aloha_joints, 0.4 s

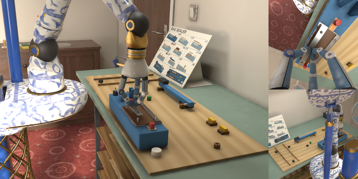R joints 46 22 -9 106 4 53 -56, 320 -351 122, -1 0 -100, 100 0 -1, 4, tips 0 -18 146, 5 2 146, -6 2 146. Torso joints 526. Base. Camera 12 -1195 470, 32 89 -32, 94 -33 2
[0.804, 0.392, -0.155, 1.845, 0.068, 0.917, -0.985, 0.03, 0.000, -0.018, 0.146, 0.005, 0.002, 0.146, -0.006, 0.002, 0.146, 0.526, 0.000, 0.000, 0.000]

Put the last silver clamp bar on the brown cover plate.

[0.813, 0.411, -0.150, 1.852, 0.081, 0.895, -0.998, 0.01, 0.000, -0.008, 0.141, -0.008, -0.005, 0.137, 0.007, -0.005, 0.137, 0.526, 0.000, 0.000, 0.000]
